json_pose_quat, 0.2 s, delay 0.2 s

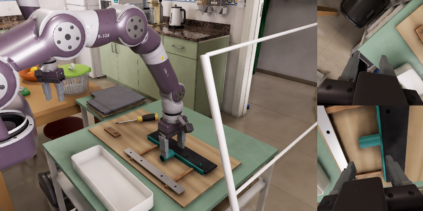R 545 -181 79, 3 0 -100, 100 0 3, 70. L 329 294 185, 0 0 -100, 60 -80 0, 46. Base. Camera 21 -712 616, 59 68 -44, 75 -66 -1
{"right": {"position": [0.545, -0.181, 0.079], "rotation": [0.012, 0.706, 0.708, 0.010], "gripper": 0.070}, "left": {"position": [0.329, 0.294, 0.185], "rotation": [0.001, 0.949, 0.315, -0.002], "gripper": 0.046}, "base": [0.000, 0.000, 0.000]}

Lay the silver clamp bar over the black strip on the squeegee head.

{"right": {"position": [0.468, -0.190, 0.080], "rotation": [-0.002, 0.706, 0.708, 0.001]}}
